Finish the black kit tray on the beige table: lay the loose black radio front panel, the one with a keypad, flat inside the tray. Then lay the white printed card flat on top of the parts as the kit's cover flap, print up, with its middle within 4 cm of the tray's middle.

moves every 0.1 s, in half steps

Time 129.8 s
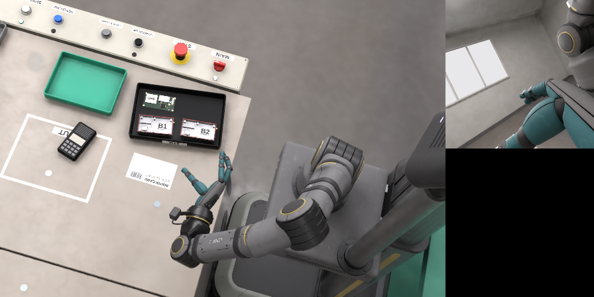C565 R534863408470515594591474533081t513490603i518589604m503590605e580810356

R499500503
Rt500499500i500502500
Rt500493497i500508496m500505498
Rt500486493i500516491m500512493
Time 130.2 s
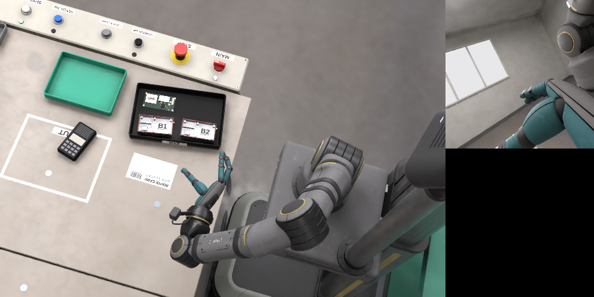C565 R534863408470515594591474533081t512488603i518590604m503591605e580810356

Rt499484490i500517489m500514491
Rt500486489i500515488m500513490
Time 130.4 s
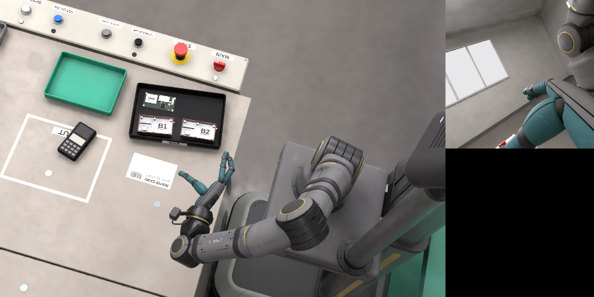C565 R534863408470515594591474533081t512480599i518598600m503597601e580810356

Ri500510491m500511492
Rt500496495m500507494
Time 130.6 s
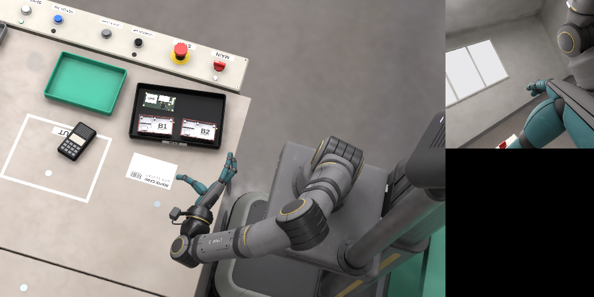C565 R534863408470515594591474533081t512470591i518608593m503607594e580810356

hold
Rt500499499
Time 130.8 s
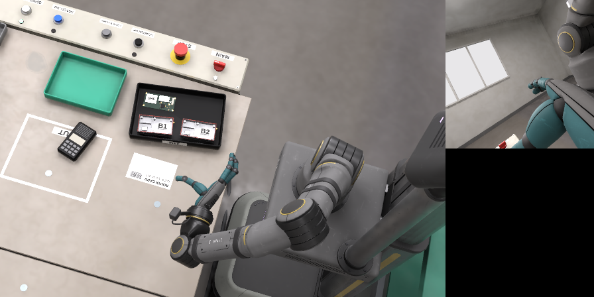C565 R534863408470515594591474533081t512469589i518610590m503610591e580810356

R494502506496504505500
R482506509491510514500
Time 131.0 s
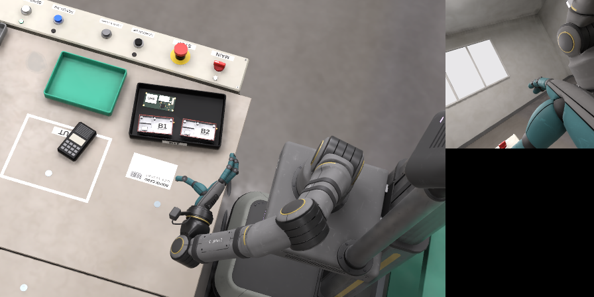C565 R534863408470515594591475533081t512469589i518610590m503611591e580810356

R466514516484520525500m500500501
R451520524477526533500i500499500m500499501
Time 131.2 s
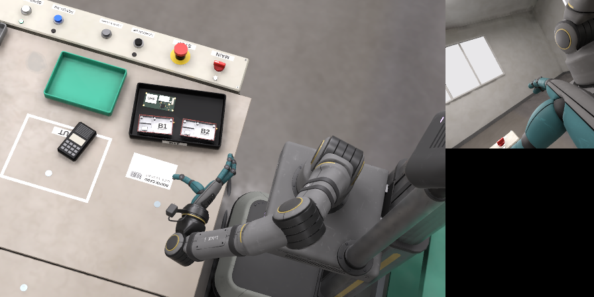C565 R533864409472516595593479531081t512469589i518610590m503611591e577811357

R440524528472532542500
R431526532468538546500
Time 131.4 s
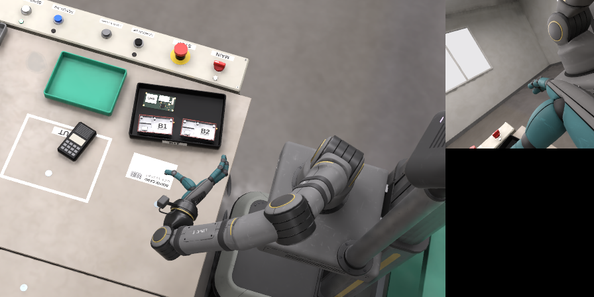C565 R529866410478520596597490524081t512469589i518609590m503610591e573812359

R428528534465542553500
R424530536463542554500
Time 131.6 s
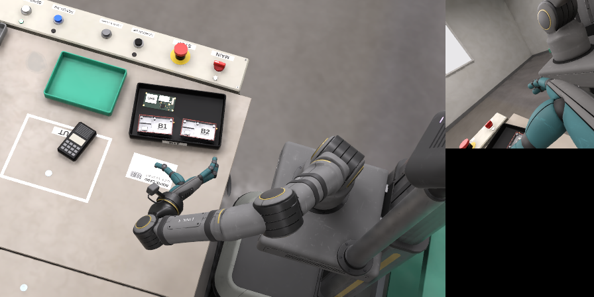C565 R523868412486526595599505513081t512469589i518609590m503610591e567814364

R423530539462542556500t500502501m500499500
R423530539464542556500t500505503i500497502m500498501e445520568
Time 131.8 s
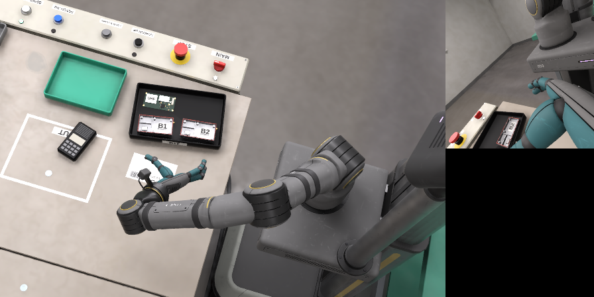C565 R516872416494537593597524496081t512469589i518609590m503610591e562815369

R423530539462542556500t500501501i500500501m500500501e451518569
R425530538462542556500t500504503i500497502m500498501
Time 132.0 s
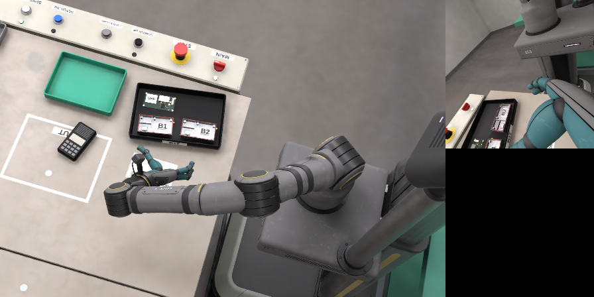C565 R510875419499545589591538481081t512472591i518608591m503609592e557817375

R425530538462542556500t500498499i500501500m500501500
R425530538462544556500i500500501m500500501
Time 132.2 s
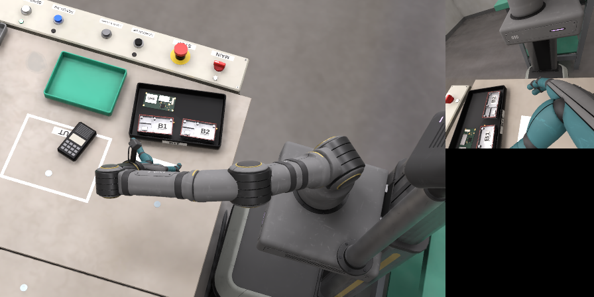C565 R505877421501552585583546470081t512472592i518607592m503608592e554818381

R426532540462544556500t500498499i500501500
R426532540462544556500i500499500
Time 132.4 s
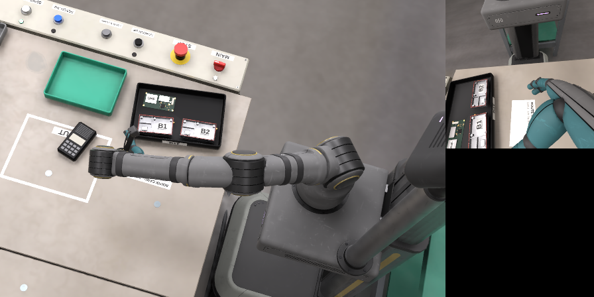C565 R498880424503564577567556451081t512471591i518608592m503609593e551819388

R428532539462544556500m500499500
R428530539462544556500
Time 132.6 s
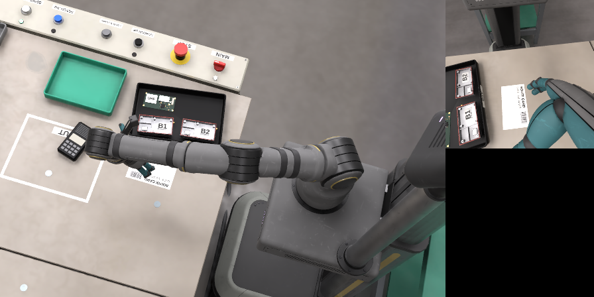C565 R492883427502572570551559438081t512471591i518607592m503609593e550820394

R428530539462542556500
R428532539463542558500i500501500
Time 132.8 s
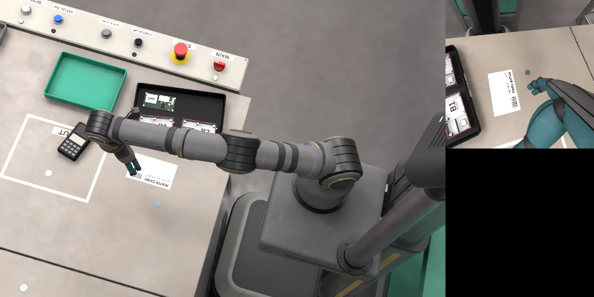C565 R486886430498579562533559426081t512471591i518607592m503608593e549821400

R429532538463544558500t500502501i500500501m500499500
R429534538463544558500t500505503i500497502m500498501
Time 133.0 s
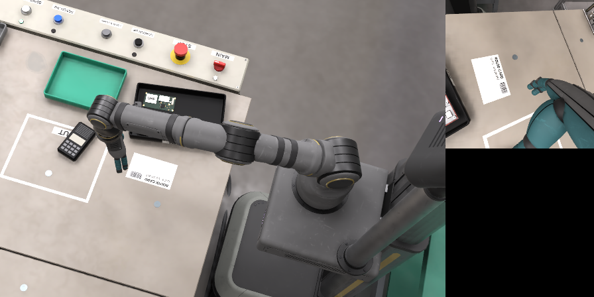C565 R479889432492584554515554417081t512471591i518608592m503608593e549820405

R429534538463544558500t500501501i500498501m500499501
R429534538463544558500
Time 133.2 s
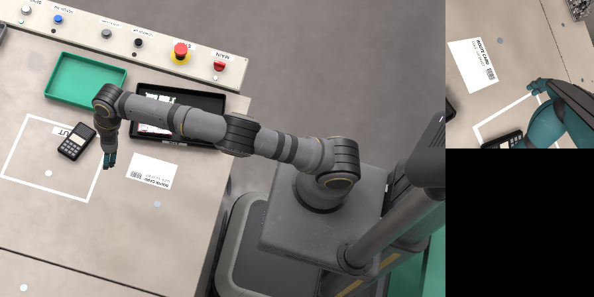C565 R473892435485587546496546411081t512474593i518606593m503607594e549820409

R431534537462544556500i500501499m500501500e505508547
R433534536464542556500i500501500m501500500
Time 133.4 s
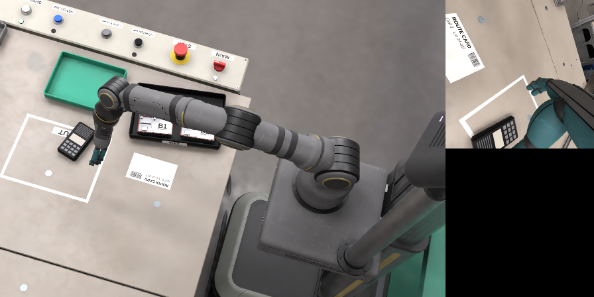C565 R467895438477589539478534409081t512472592i518606593m503607594e550821414

R440532532468538551500m501500500
R447528528472534545500m500499500
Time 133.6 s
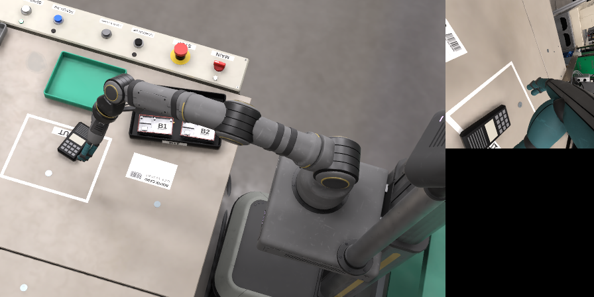C565 R461898440468589533463521409081t512472592i518607593m504607594e550822417

R458524523477528537500i500499500m499500500
R467520520482522530500
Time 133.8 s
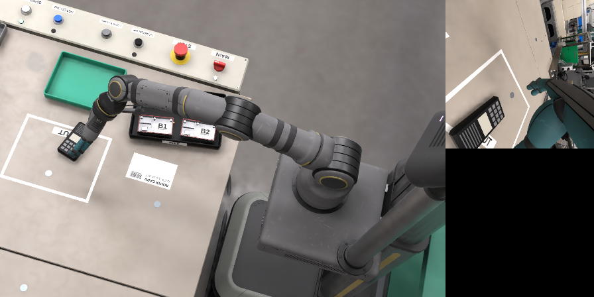C565 R457899442461587530454510412081t512472592i518607593m504606594e550824421

R478514514486516521500
hold
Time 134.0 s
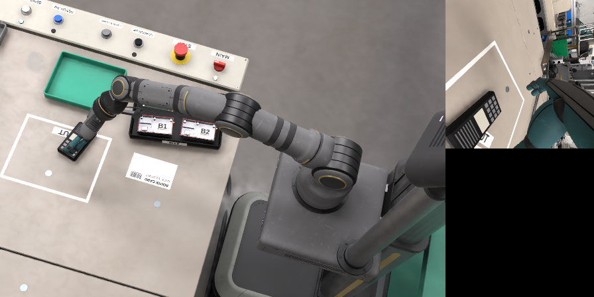C565 R455901443457586529449504414081t512472592i518606593m503607594e550826423

R495502503
hold
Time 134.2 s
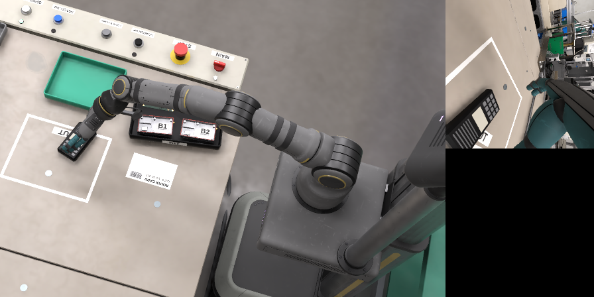C565 R454901444455585528447500415081t512472592i518606593m503607594e551826424

hold
R500504500
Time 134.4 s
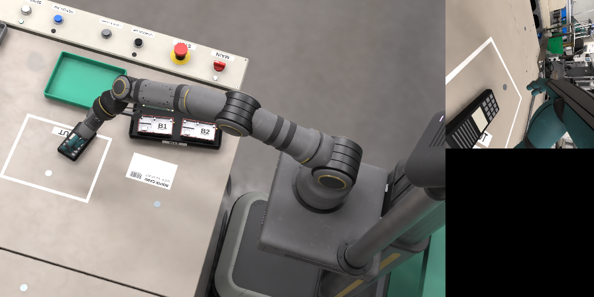C565 R454901444455585528447500415081t512472592i518606593m503607594e551826424

R496518502
R491536505
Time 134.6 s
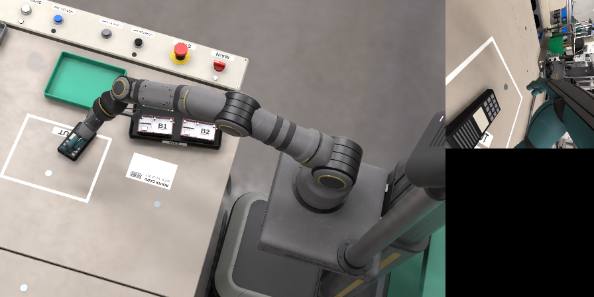C565 R454903444455585528447500415081t512472592i518606593m503607594e550827424

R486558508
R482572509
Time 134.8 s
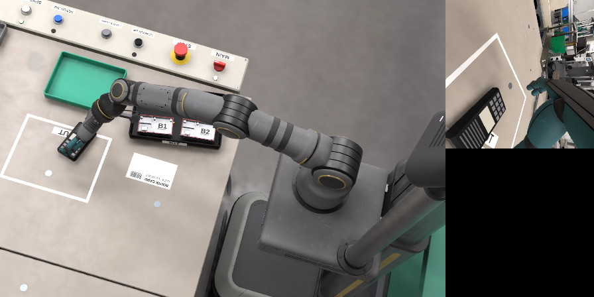C565 R452908444455585528447500415081t512472592i518606593m503607594e550831425

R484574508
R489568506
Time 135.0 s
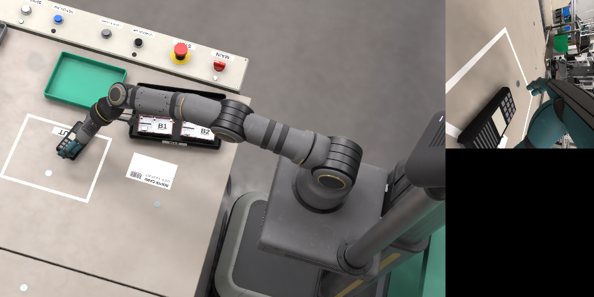C565 R451914445455585528447500415081t512472592i518606593m503607594e549839426

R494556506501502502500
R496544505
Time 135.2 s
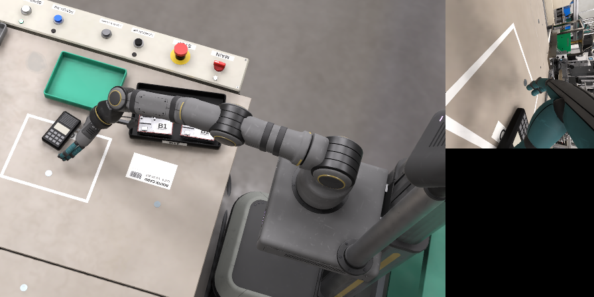C565 R451919446455585528447500415081t512472592i518606593m503607594e549846426

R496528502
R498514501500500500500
